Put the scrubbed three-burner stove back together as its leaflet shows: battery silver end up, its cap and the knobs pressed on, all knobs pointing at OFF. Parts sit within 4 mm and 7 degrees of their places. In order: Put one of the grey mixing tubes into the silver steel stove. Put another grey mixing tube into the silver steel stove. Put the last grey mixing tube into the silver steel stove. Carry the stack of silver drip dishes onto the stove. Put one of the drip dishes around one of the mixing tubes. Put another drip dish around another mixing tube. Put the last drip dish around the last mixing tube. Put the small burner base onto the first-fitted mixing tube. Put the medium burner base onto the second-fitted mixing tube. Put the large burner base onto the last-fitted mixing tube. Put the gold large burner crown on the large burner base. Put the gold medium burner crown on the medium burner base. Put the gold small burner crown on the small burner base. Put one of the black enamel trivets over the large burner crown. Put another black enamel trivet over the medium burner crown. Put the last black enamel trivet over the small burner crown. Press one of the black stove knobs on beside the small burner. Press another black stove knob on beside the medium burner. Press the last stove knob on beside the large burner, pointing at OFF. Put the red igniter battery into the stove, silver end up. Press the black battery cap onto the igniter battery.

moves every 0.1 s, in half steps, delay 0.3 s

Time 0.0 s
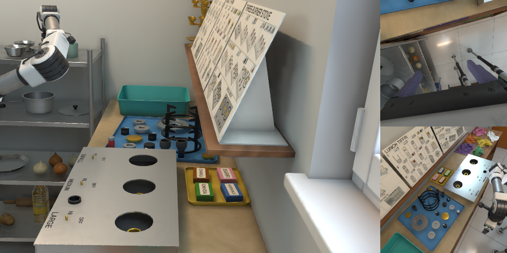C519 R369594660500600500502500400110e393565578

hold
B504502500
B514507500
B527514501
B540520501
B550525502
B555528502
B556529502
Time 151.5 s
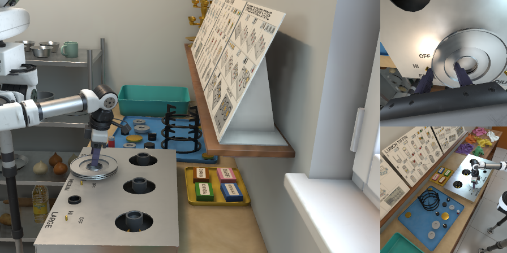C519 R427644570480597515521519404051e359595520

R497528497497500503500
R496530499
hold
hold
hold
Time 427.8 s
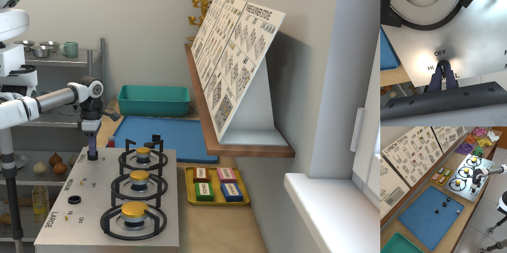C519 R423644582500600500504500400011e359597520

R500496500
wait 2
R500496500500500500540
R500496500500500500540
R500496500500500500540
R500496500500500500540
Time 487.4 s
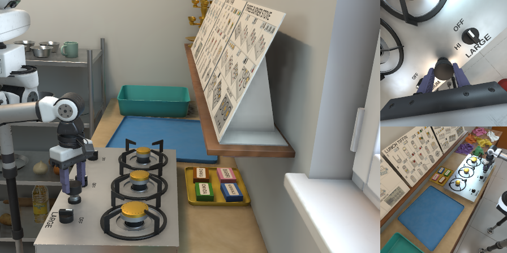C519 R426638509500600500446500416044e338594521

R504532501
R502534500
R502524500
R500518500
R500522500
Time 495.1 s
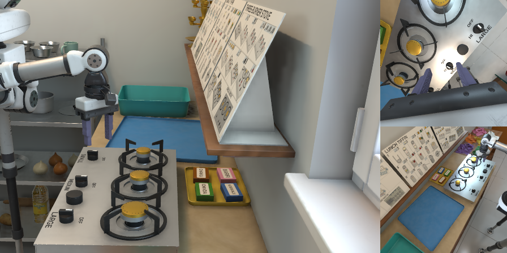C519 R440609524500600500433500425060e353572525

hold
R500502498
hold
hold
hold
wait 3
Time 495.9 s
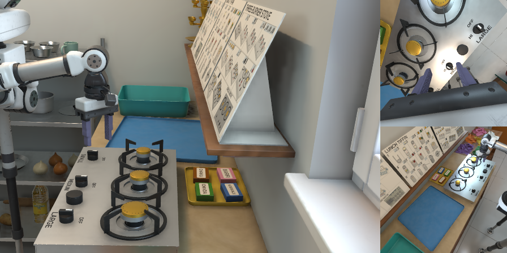C519 R440609524500600500433500425060e353572525

hold
hold
hold
hold
hold
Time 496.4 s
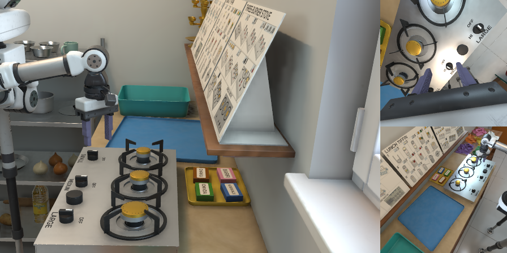C519 R440609524500600500433500425060e353572525

done
